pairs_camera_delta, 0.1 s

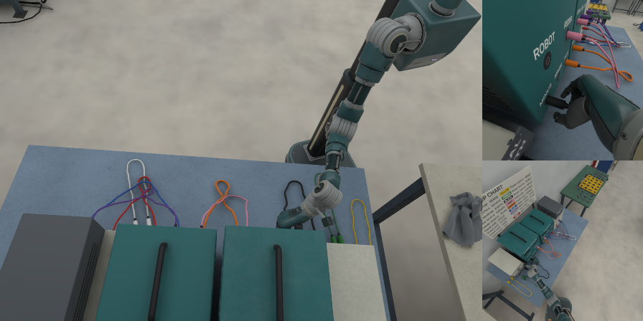R 151 277 1062, -8 87 49, -100 -6 -5, 21, tips 14 22 124, 15 73 125, 7 44 69, -10 41 61, -22 40 55. Base. Camera 1108, 8 -48 -87

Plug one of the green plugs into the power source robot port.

position x=+1 y=-6 z=-2 rotation rx=+0.0 ry=+0.1 rz=+0.1 grip=+1 thumb thumb_x=+0 thumb_y=+0 thumb_z=+0 index index_x=+0 index_y=-1 index_z=+0 middle middle_x=+0 middle_y=+0 middle_z=+5 ring ring_x=+0 ring_y=-2 ring_z=+3 little little_x=+1 little_y=+0 little_z=+3 | base forward=+0 left=+0 turn_left=+0.0
